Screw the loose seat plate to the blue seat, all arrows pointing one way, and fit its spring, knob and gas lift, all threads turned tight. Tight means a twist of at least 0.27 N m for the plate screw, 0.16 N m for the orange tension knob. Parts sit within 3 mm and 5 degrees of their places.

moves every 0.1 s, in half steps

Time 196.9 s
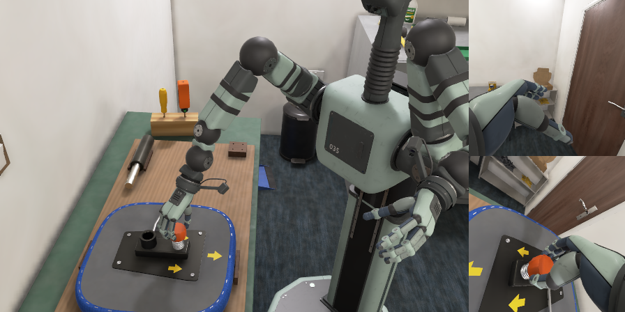C536 R466713457500600500438500422041t512510605i518562605m503566606r489561602e514606498 L558633382412546493504523597080t513510603i518411604m503411605r489410602e594581459

Rt500499500i500501500m500501500r500501500
Rt500496500i500504500m500504500r500504500
Rt500494500i500509500m500507500r500510500
Rt501493500i500512500m500509500r500513500
Rt501496500
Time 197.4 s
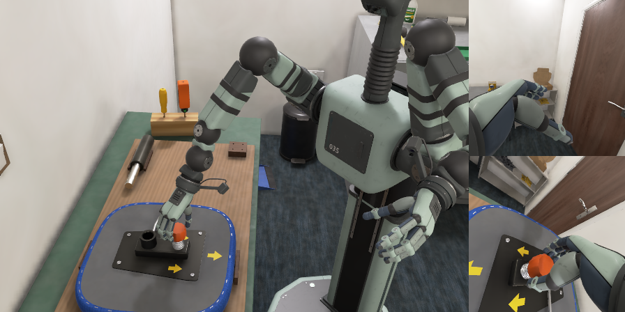C536 R466713457500600500437500422054t512505605i518571605m503572606r489570602e514606498 L558633382412546493504523597080t513510603i518411604m503411605r489410602e594581459

R502498501t501499500i500504500m500502500
hold
R501498503500488500500
R502498504500462500500
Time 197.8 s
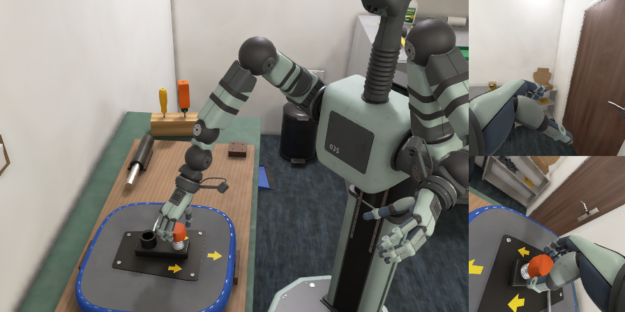C536 R466713457500600500443500418058t513503605i518575605m503575606r489575602e513606499 L558633382412546493504523597080t513510603i518411604m503411605r489410602e594581459

R500500507502440501500
R500500507502430501500
R501500506501438503500
R502498504499464502500
